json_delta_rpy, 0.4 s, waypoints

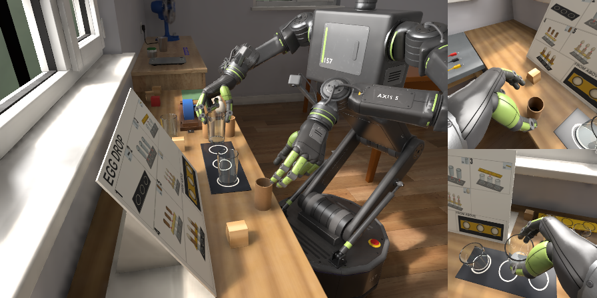R 528 -80 140, 27 47 -84, 88 -48 1, 50, tips 15 13 124, 24 79 125, 6 78 125, -10 43 56, -22 42 50. L 534 201 107, 42 -37 -83, -67 -74 -1, 73, tips 15 -3 124, 24 -91 126, 6 -91 126, -10 -41 66, -21 -39 59. Base. Camera 971 640 482, -48 -74 -46, -84 55 -1

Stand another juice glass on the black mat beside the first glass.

{"right": {"position": {"x": -0.9, "y": 31.4, "z": -45.4}, "rotation": {"roll": 0.4, "pitch": -0.2, "yaw": 1.5}, "grip": 0.37, "thumb": {"thumb_x": 1.1, "thumb_y": 12.2, "thumb_z": -1.1}, "index": {"index_x": -0.2, "index_y": -5.9, "index_z": -0.2}, "middle": {"middle_x": 0.0, "middle_y": -5.9, "middle_z": -1.1}, "ring": {"ring_x": -0.1, "ring_y": 0.2, "ring_z": -0.1}, "little": {"little_x": 0.5, "little_y": -0.4, "little_z": 0.2}}, "left": {"position": {"x": -0.1, "y": 0.1, "z": 0.0}, "thumb": {"thumb_x": -0.1, "thumb_y": 0.6, "thumb_z": 0.0}, "index": {"index_x": 0.0, "index_y": -0.8, "index_z": 0.0}, "middle": {"middle_x": 0.0, "middle_y": -0.9, "middle_z": 0.0}, "ring": {"ring_x": 0.0, "ring_y": 0.1, "ring_z": -0.5}, "little": {"little_x": 0.2, "little_y": 0.0, "little_z": 0.1}}, "base": {"forward": 0.1, "left": 0.1, "turn_left": 0.0}}
